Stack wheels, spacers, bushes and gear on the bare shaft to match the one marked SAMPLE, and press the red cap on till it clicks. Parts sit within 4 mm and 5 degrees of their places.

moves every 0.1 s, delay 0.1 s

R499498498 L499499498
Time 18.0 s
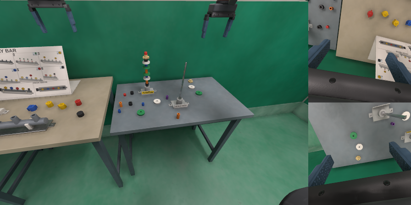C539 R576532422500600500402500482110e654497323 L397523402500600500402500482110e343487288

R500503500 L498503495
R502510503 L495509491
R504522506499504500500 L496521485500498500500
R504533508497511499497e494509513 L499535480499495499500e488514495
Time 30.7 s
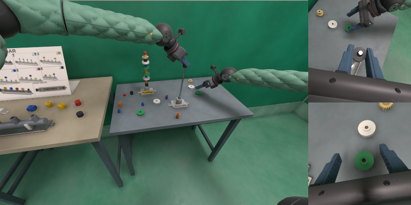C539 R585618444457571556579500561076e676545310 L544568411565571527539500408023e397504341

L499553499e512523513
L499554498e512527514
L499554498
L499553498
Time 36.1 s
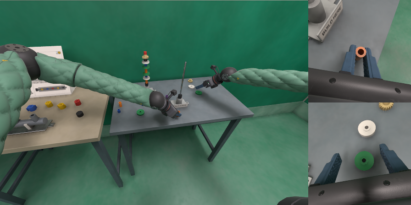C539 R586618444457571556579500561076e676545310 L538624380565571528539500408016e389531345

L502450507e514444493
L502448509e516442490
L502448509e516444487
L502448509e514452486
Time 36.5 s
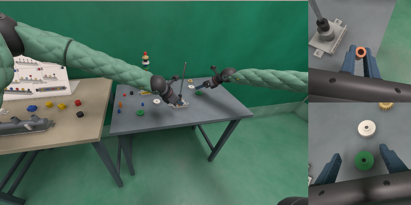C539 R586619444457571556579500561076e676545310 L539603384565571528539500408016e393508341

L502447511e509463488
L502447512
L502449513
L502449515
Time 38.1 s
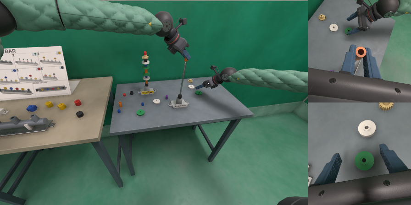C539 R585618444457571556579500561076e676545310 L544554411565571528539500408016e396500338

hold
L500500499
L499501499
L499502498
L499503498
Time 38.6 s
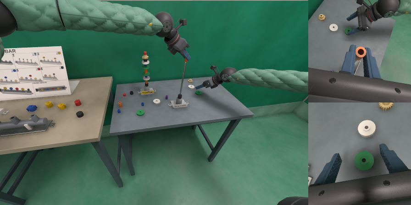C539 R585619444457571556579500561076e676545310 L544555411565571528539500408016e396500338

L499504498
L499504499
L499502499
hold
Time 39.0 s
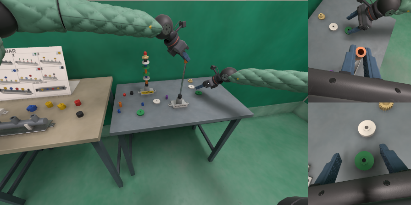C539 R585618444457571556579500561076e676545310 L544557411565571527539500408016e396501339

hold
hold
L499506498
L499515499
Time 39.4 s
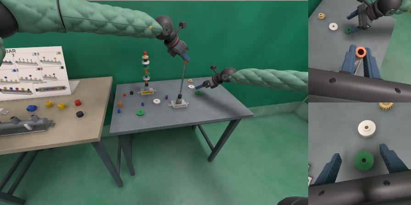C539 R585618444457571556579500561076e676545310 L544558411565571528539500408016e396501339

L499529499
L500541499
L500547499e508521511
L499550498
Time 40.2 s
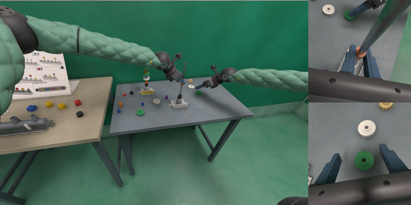C539 R585619444457571556579500561076e676545310 L544596411565571527539500408016e400515345

L499536499
L499527499e511517508
L499517498e509513506
L499509498500500500513e506513505
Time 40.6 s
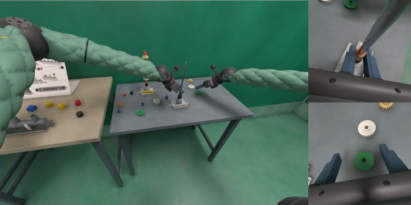C539 R585619444457571556579500561076e676545310 L544609411565571527539500408016e402518347

L500503498e505513505
Le503512504
L499499499
hold
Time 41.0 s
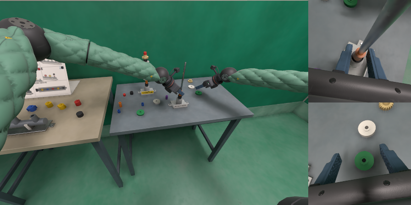C539 R585618444457571556579500561076e676545310 L544611411565571527539499408029e403519348

hold
hold
L493498496
L485497494501499500511
L472498494
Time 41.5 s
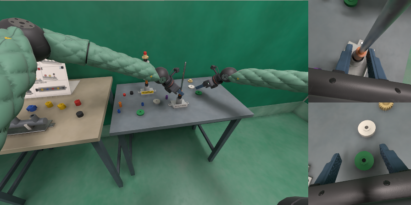C539 R585618444457571556579500561076e676545310 L542611410565571527539500408029e400518346

L462499495500499500538
L455502500500498500500
L454504506500498500516
L456508511500498500500
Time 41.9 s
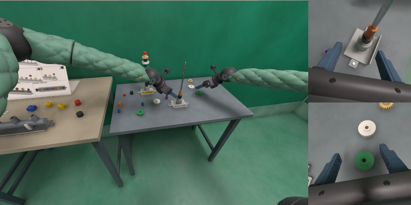C539 R585618444457571556579500561076e676545310 L526611410564571529541500409076e385520341

L459511513500498500500
L465513513500498500500
L474512509e487522498
L483509505e494516500
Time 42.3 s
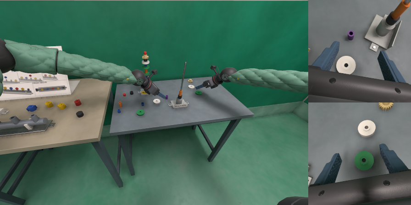C539 R586618444457571556579500561076e676545310 L510617416564571531544500410076e374528338

L490506501e498515502
Le500514503
L498500499
hold
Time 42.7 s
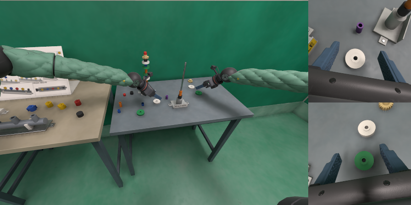C539 R586619444457571556579500561076e676545310 L506620417564571531544500410076e373530337

hold
L501506500500499500497
L502516500
L502523500
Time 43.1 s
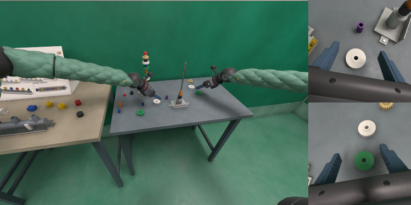C539 R586619444457571556579500561076e676545310 L506622417563571531544500410076e374531338

L500524500500500500494
L500519498
L500512498
L500503499501500500500
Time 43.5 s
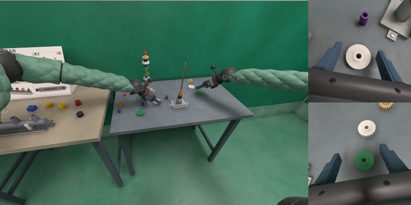C539 R586619444457571556579500561076e676545310 L507632417564571531544499410068e375536340

L499500498
hold
L499498499500500500468
L500498499
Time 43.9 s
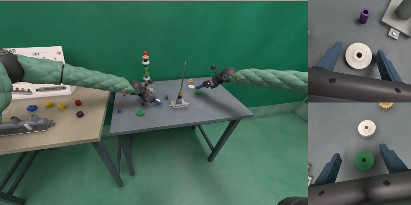C539 R586619444457571556579500561076e676545310 L506633417564571531544500410068e375536340

hold
L500499498
hold
hold
L501490498
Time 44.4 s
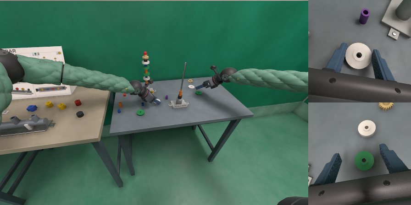C539 R586619444457571556579500561076e676545310 L506632417564571531544500410048e375536340

L503480498
L506464498
L510452497e504483499
L513445496500501500500e506480499
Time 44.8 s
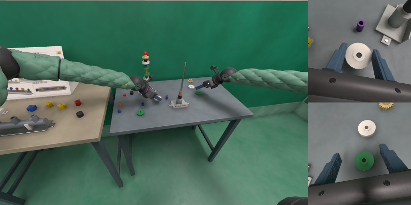C539 R586619444457571556579500561076e676545310 L509619417563571531544500410048e375529338

L514444496e506483499
L514445496500501500500
L515444496500501500500
L517445496500502500500
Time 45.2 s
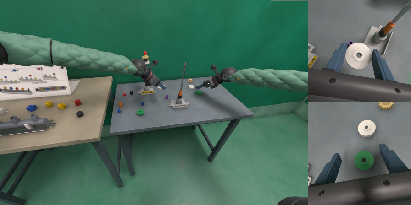C539 R586618444457571556579500561076e676545310 L515596416564571530543500410048e377518337

L518445496
L519447495e514484502
L520446495501501500500e516483502
L522446495501502500500e519485504
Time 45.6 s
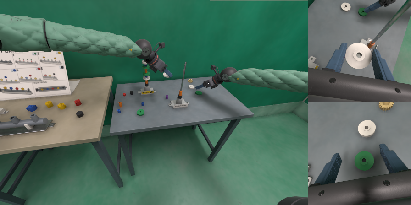C539 R586618444457571556579500561076e676545310 L524573414564571529541500409048e381508335

L524449495e521487505
L527454494500501499500e525487506
L531459493
L530477493
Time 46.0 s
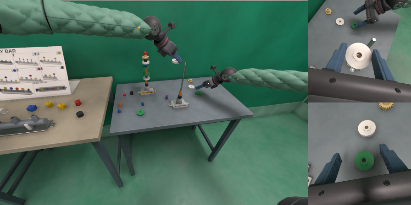C539 R586618444457571556579500561076e676545310 L536554413565571528540500408048e390499336

L528494494
L519505496
L510508497
L502504498
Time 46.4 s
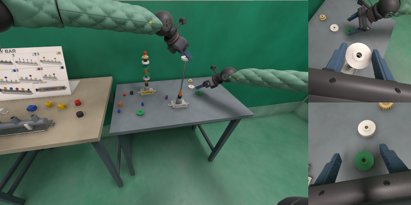C539 R585619444457571556579500561076e676545310 L544554411565571528540500408048e396497338

L500500498
hold
hold
hold
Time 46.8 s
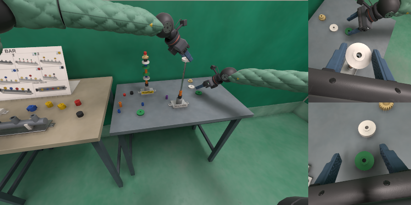C539 R585618444457571556579500561076e676545310 L545555411565571528540500408048e397498338

L499500499
L498501498
L498502498
L499503498
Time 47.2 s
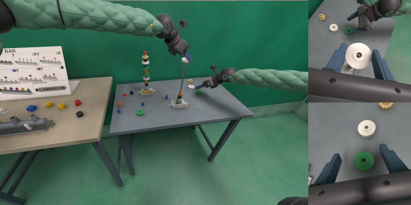C539 R585618444457571556579500561076e676545310 L545556411565571528540500408048e397498338

L499504498
L499504499
hold
hold
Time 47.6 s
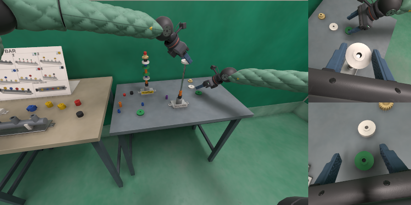C539 R585618444457571556579500561076e676545310 L545558411565571528540500408048e397499338

L499498498
hold
L499500498
L499506499
L499516499
L500530499
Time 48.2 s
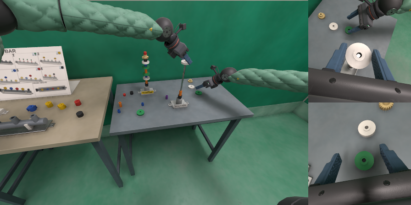C539 R585618444457571556579500561076e676545310 L544560411565571528540500408048e397500339

L500542499e509521512
L499550498e510524513
L499551498500500500500e509526513
L499549498e510526513
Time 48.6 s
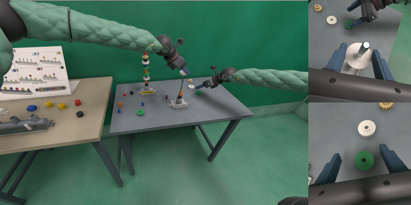C539 R585618444457571556579500561076e676545310 L545579411565571528539500408048e399506342

L499546498e511525513
L499537498e510523511
L499529499e508520509
L499519499e507519508
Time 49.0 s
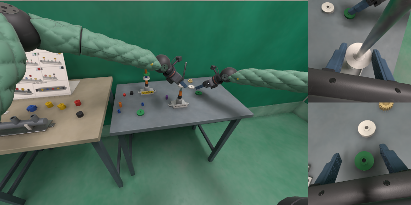C539 R585619444457571556579500561076e676545310 L544598411565571528539500408048e402512345

L499511499500500500512e505514506
L499504498e504512505
Le503511504
hold
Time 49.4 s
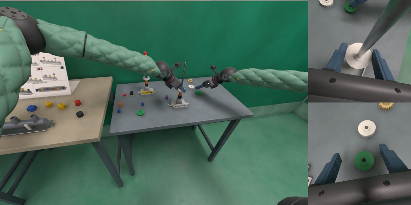C539 R585619444457571556579500561076e676545310 L544603411565571528539500408060e403513346

hold
hold
hold
L493495496
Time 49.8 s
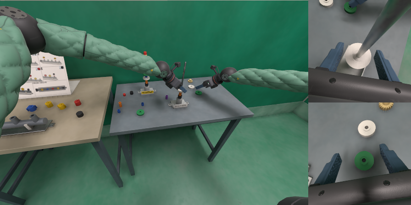C539 R585618444457571556579500561076e676545310 L544603411565571528539500408060e403513346

L485492493
L470489491500499500500
L458490490500498500494
L450495491500497500500
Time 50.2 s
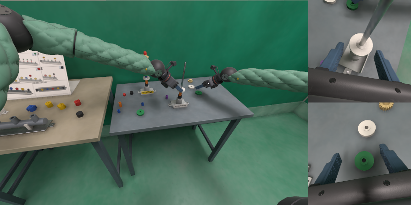C539 R585618444457571556579500561076e676545310 L533599408565571529541500409060e392510341

L448502494500496500488
L449509497500495500500e469504487
L450514499500495500495e472506488
L451517501500496500500
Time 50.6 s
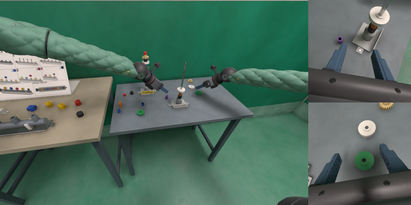C539 R586619444457571556579500561076e676545310 L511603407563570533547500412043e377508333

L452520502500496501500
L454523502500495501500
L456524502500495500500e469534491
L463522502500497500500e470539492
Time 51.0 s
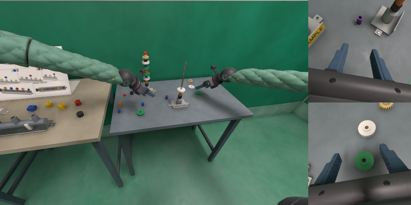C539 R586619444457571556579500561076e676545310 L492613408560571537552500415043e363515327

L468520501e479530494
L480512500
L488508499
hold
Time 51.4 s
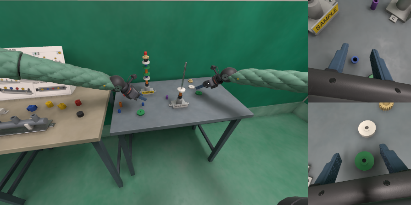C539 R586618444457571556579500561076e677545310 L482620409560571537553500415043e356522324

L498499499
hold
L499499498
L500500498500499500497
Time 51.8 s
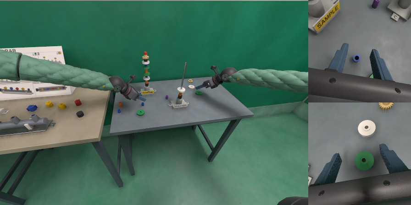C539 R586619444457571556579500561076e676545310 L481620409560571537553500415043e356523324

L500507498
L501515498e501522507
L500522498500500500495
L499524498
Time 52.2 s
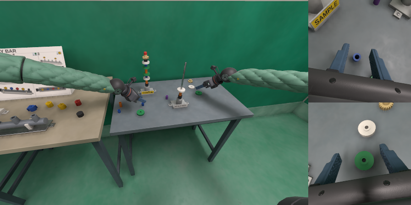C539 R586619444457571556579500561076e676545310 L482626409559571538554500416035e356528325

L500519498e503522507
L500511499e501521505
hold
L499500498
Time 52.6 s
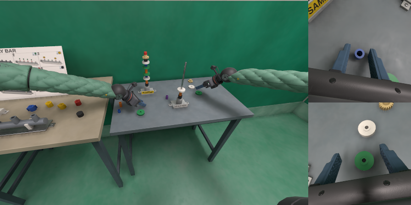C539 R586619444457571556579500561076e677545310 L482632409559571538554500416035e355535326

L500499498
L500499498501500500471
hold
hold
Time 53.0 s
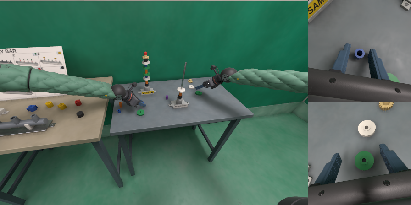C539 R586619444457571556579500561076e676545310 L482632409559571538554500416018e355535326

hold
hold
hold
L502491499
L505482499
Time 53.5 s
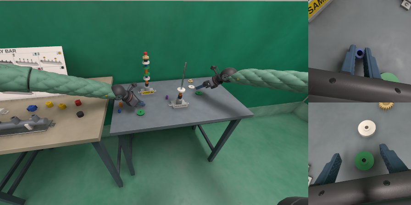C539 R586619444457571556579500561076e677545310 L482631409559571538554500416016e355534326

L511469499
L516458499500501500500e511479504
L520453498500502500500e514476505
L524451498500503500500e514481506
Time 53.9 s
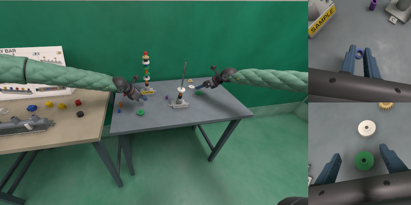C539 R586618444457571556579500561076e677545310 L488615409560571537553500415016e358525326

L526452499500503500500e516486508
L526453500500503499500e515489508
L527453500500503499500
L528453499500503500500
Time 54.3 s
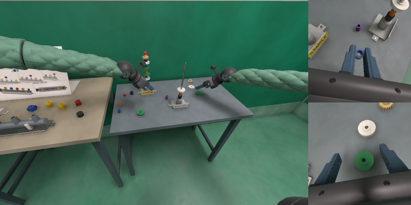C539 R586619444457571556579500561076e676545310 L500596410562571534549500413016e363517328

L529454499500503500500
L531454499500503500500
L532456499500503499500e524492512
L533457500501504499500e527491513
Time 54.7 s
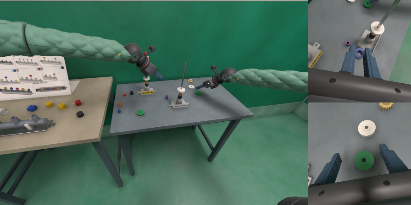C539 R586619444457571556579500561076e676545310 L513577410563571531545500411016e371510330

L534459500501504500500e529493514
L535461500500503500500
L537464499500502500500
L539467500500502499500
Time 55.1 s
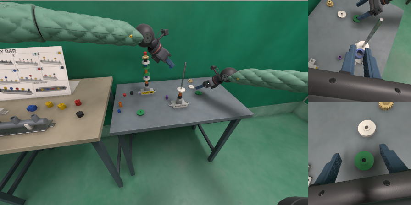C539 R586619444457571556579500561076e676545310 L529560410564571528540500409016e383504335

L537477500
L533487500
L523495499501500500500
L513500499
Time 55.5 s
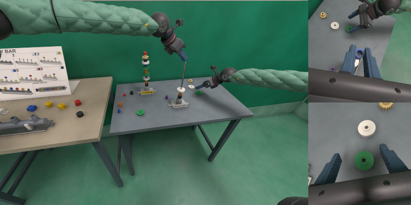C539 R585619444457571556579500561076e676545310 L543554411565571528539500408016e394501338

L504501498
hold
hold
hold
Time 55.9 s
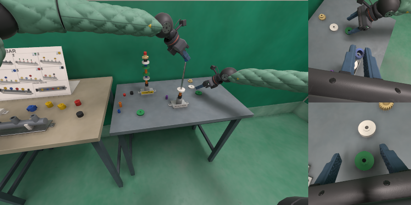C539 R585618444457571556579500561076e676545310 L544555411565571528539500408016e395501339

hold
L499500499
L499501499
L499502499
L499503498
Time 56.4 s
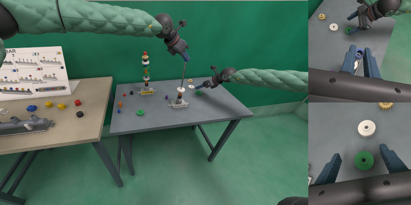C539 R585619444457571556579500561076e676545310 L544556411565571528539500408016e395502339

L499504498e506506505
L499503498
L499501498
L499500499
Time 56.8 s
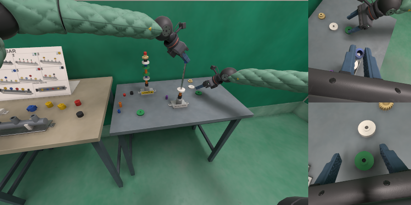C539 R585619444457571556579500561076e676545310 L544558411565571528539500408016e395502339

hold
hold
L499505498
L499515498
